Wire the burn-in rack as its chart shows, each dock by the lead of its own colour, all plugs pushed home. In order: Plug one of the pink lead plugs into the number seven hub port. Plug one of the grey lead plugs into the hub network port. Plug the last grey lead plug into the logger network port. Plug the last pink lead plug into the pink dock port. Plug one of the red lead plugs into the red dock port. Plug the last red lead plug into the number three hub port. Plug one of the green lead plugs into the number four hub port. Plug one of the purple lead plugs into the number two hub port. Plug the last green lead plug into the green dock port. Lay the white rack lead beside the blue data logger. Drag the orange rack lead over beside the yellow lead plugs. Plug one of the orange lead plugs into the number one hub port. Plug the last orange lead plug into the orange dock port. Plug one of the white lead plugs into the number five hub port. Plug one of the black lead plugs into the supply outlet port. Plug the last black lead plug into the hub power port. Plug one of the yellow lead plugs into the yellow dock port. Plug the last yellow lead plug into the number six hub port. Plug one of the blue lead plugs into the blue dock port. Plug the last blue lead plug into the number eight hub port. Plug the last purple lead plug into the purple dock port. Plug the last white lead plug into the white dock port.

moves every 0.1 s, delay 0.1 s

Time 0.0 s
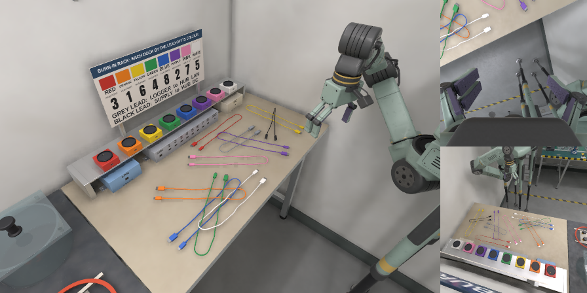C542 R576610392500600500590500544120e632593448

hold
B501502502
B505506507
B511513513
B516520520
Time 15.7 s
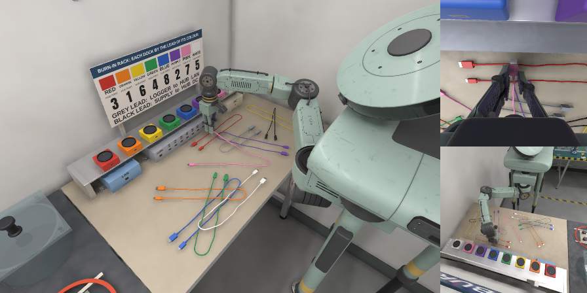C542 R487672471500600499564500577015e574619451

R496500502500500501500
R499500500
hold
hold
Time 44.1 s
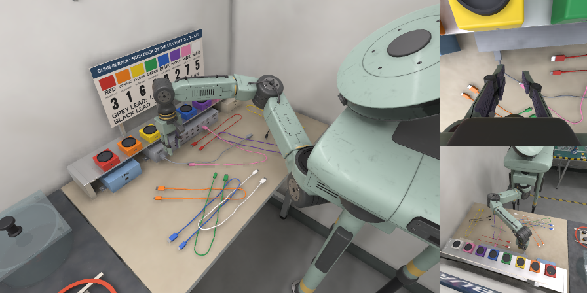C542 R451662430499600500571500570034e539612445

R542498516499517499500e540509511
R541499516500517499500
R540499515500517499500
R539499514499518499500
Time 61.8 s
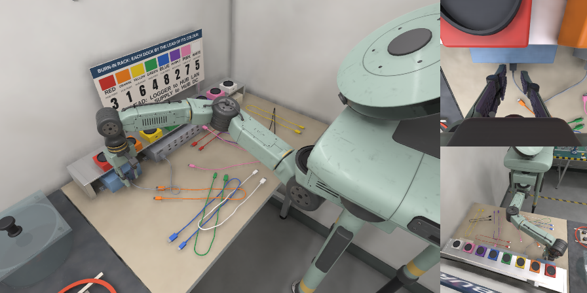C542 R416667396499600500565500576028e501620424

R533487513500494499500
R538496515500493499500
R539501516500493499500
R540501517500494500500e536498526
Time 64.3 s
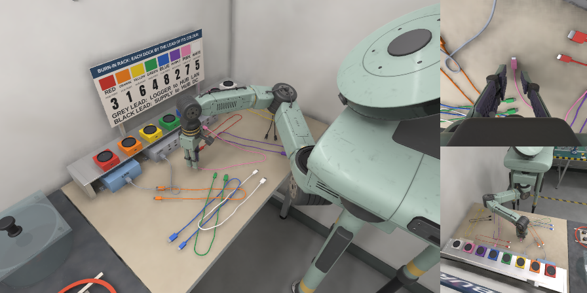C542 R472672420500600500540500592028e555623452

R500507501499496500500
R501508500499497500500
R501509500500498500500
R501508500
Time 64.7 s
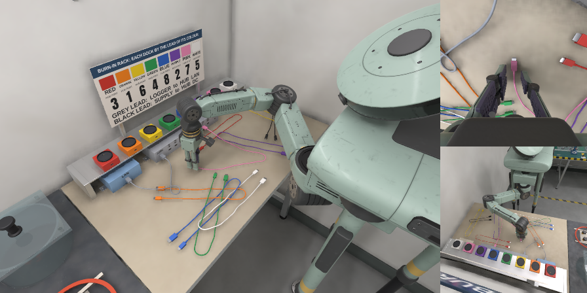C542 R472675420500600500536500593028e555626453

R500507500
R500506500
Re501498500
hold
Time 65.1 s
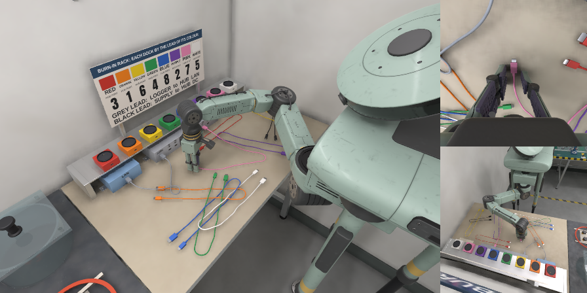C542 R472678420500600500535500594028e555627453

hold
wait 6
R500500500500500500478
hold
hold
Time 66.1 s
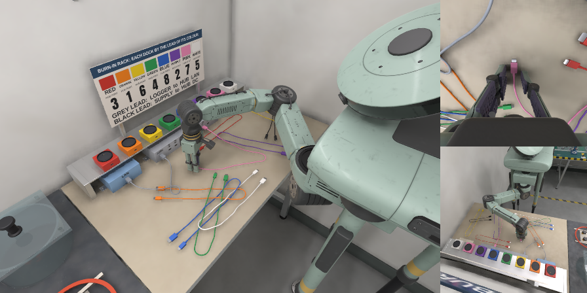C542 R472677420500600500535500594028e556626453

hold
hold
hold
hold
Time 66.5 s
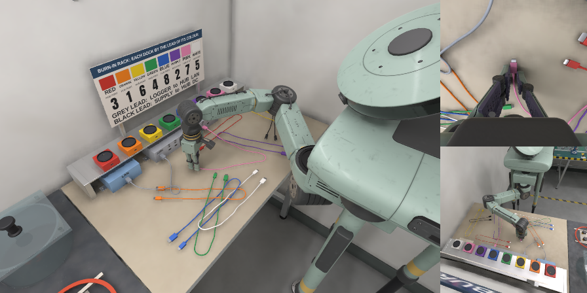C542 R472677420500600500535500594012e556626453

hold
hold
hold
R500491501
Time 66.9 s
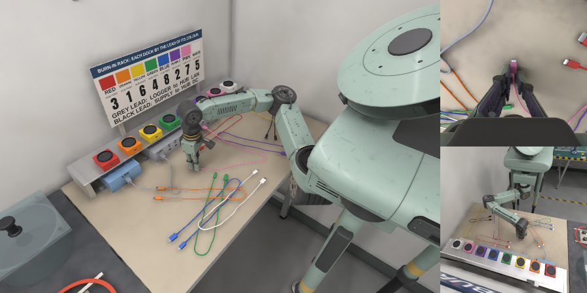C542 R472677420500600500535500594011e556626453

R502481502
R506473507500501500500
R510470514500503500500
R515474522500505500500e520488498
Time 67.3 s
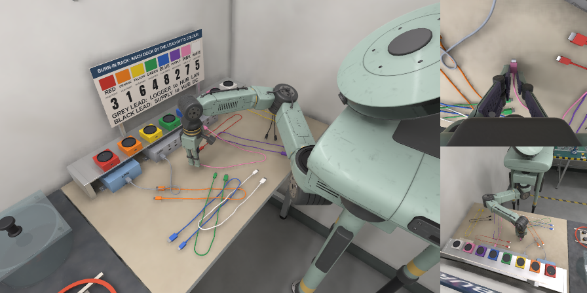C542 R473671421500600500536500593011e557624453

R519481528500507499500
R521487532500508500500
R522491532500508500500
R524492533500508500500e528498498
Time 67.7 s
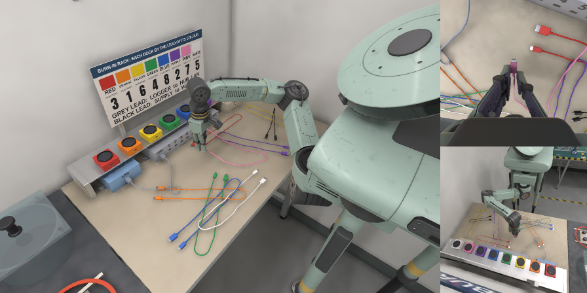C542 R481662432500600500544500590011e567621452

R524491533500508499500
R524490532501508499500e528484491
R522491530501508500500e526480489
R523490531501508500500
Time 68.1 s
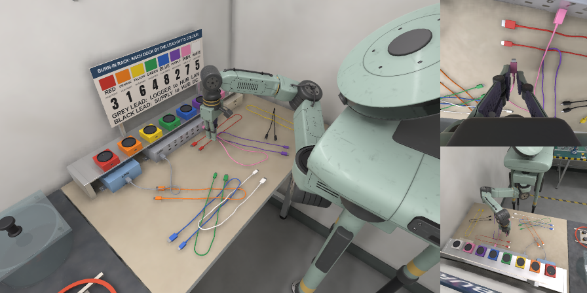C542 R491658445500600500554500584011e578619450

R522492532500507500500
R520494536500506500500e514501497
R518494538500505499500
R515495538
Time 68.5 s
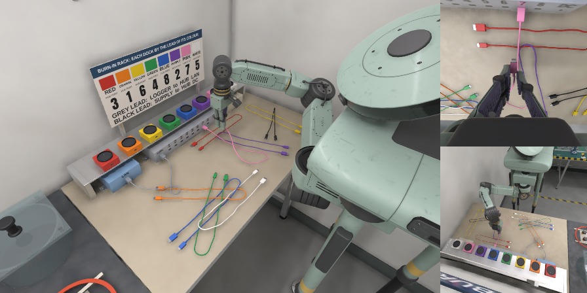C542 R500655459500600500563501578011e587616448

R512498538501502500500e503502500
R510501539
R509501539
R508501540e493502502
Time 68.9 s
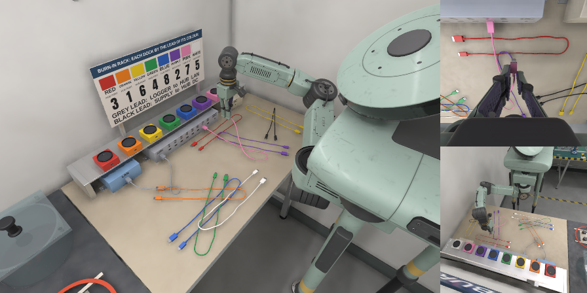C542 R506653475500600500565500576011e588617448

R506501540
R505500540
R503500539
R499501539e479499504
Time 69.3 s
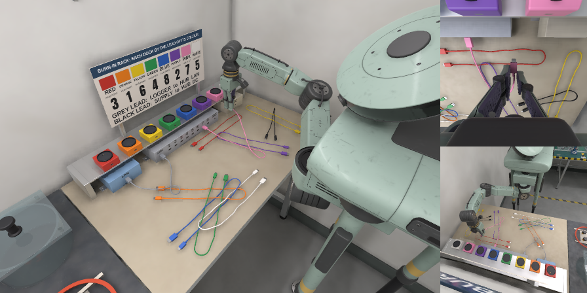C542 R509653492500600499565501576011e584619449

R494502537
R490501527
R488501517
R491500508
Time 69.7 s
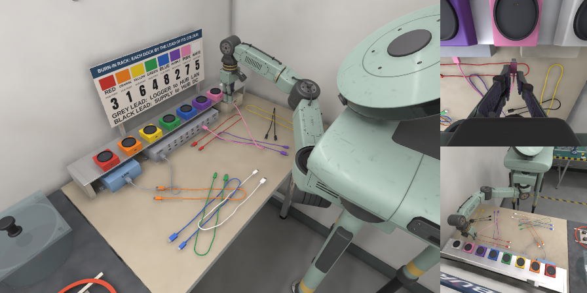C542 R508654507500600499565501576011e574619451

R496500503501501500500
hold
R500500499
hold
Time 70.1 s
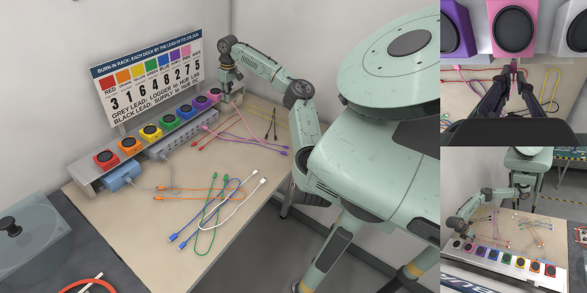C542 R506654509500600500566500575011e570619451

hold
hold
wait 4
R498500501
R497501503
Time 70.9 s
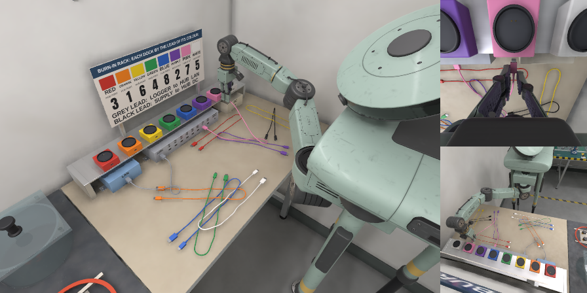C542 R506654509500600500566500575011e571619451

R497501503
R497501502
R498500501
hold
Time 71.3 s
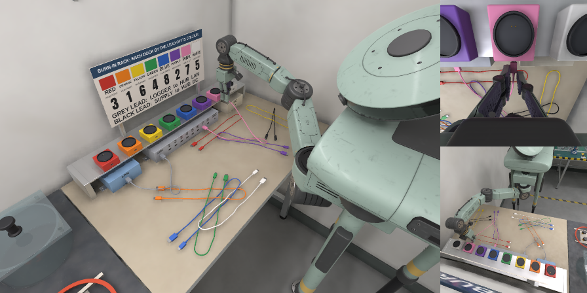C542 R505654510500600500566500575011e569619452

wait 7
R499499501
R498499502
R497500502
R497500503
R496500503
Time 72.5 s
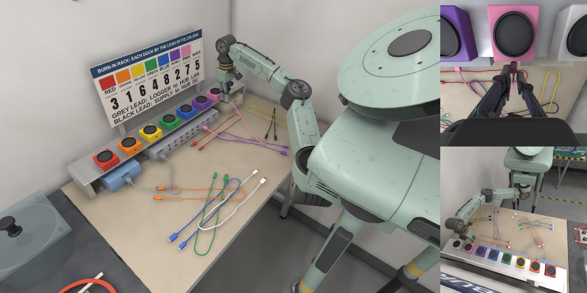C542 R505654510501600500566500575011e568619452

hold
R496501504
hold
hold
hold
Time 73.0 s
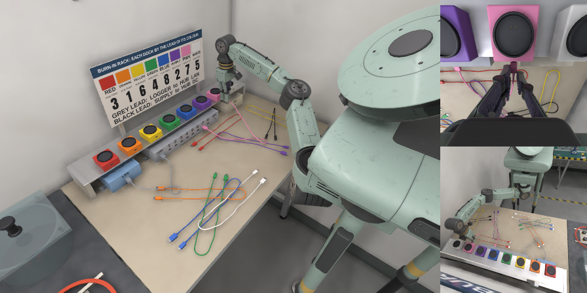C542 R505654510501600499566500575011e567620452

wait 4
R496500502
R497500501
hold
R497499502
hold
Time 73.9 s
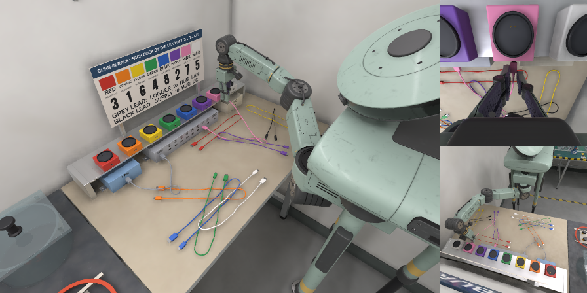C542 R505654510501600500566500575011e568620452

hold
hold
hold
R497498501
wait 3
R498499501
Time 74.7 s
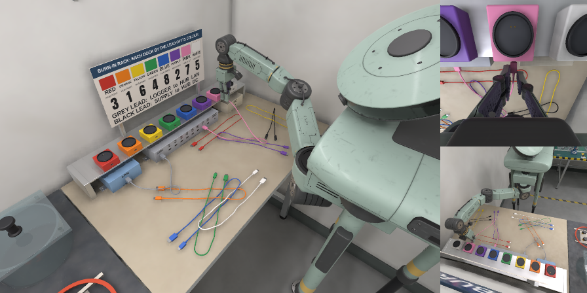C542 R505654510501600500566500575012e567619452

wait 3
R498499502
R497500502
R496500503
R496500503
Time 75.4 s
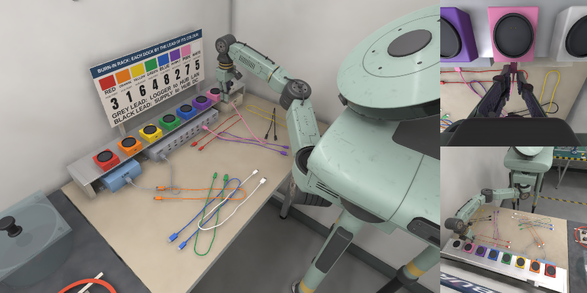C542 R504654510501600500566500575011e567619452

R496500504
R496500504
hold
hold
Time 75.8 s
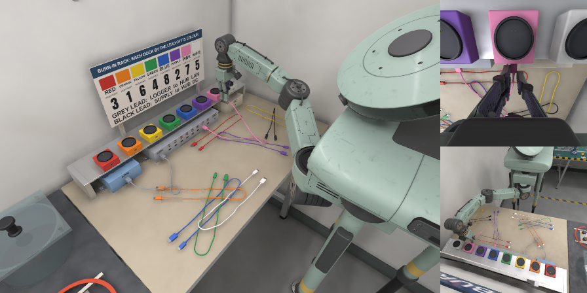C542 R504654511501600499566500575011e566620452

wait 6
R497500503
R496500504
R495500504501500501500
R494500504
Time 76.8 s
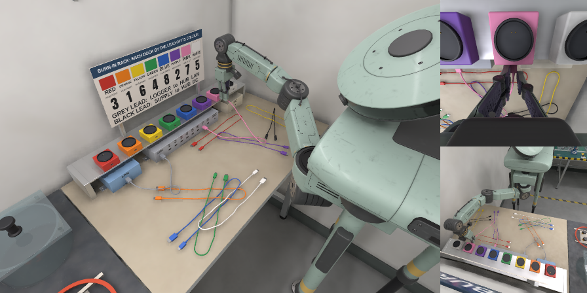C542 R503654511501600499566500575011e565620452

hold
hold
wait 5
R496500502
R497500501
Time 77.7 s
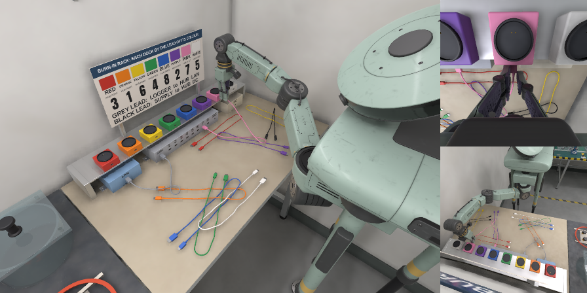C542 R503654511502600499566500575011e564620452

R499500500e507497499
R500500499
hold
hold
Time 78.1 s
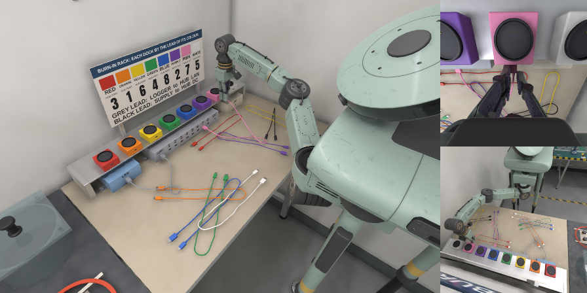C542 R503654511500600500566500575011e567619452

hold
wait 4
R500500499500500500516
hold
hold
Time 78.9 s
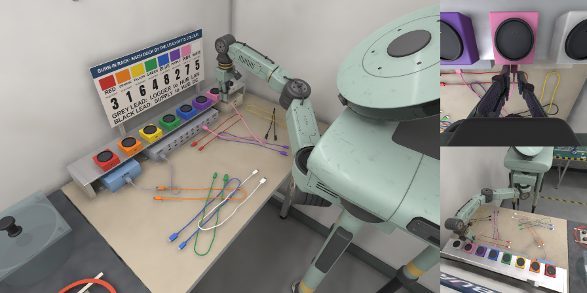C542 R503654511500600500566500575018e567619451

hold
hold
hold
R502490498
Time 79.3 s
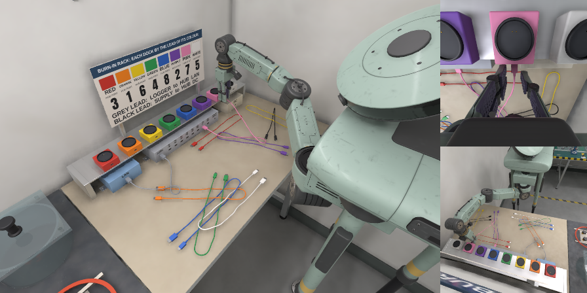C542 R503654511500600500566500575028e567619451

R502481494500498500500
R499480480500493500500
R495489467500488500500
R492497459500485500500e520497498
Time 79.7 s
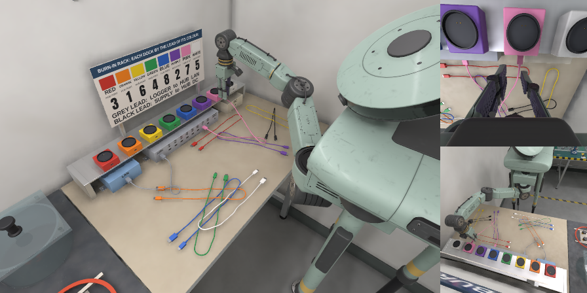C542 R503648505500600501561500579027e568616451

R490502456499484500500
R490503455499484500500
R489503456499484500500e510501500
R489502462499483500500
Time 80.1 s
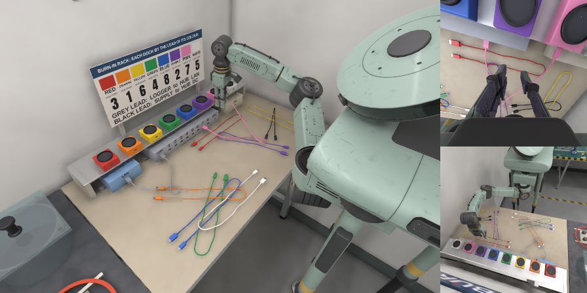C542 R499648487500600501541499591027e576616450

R489503467499482499500
R490506473499481500500e498503501
R490507478499481500500e499497499
R492507482499482500500e499493497
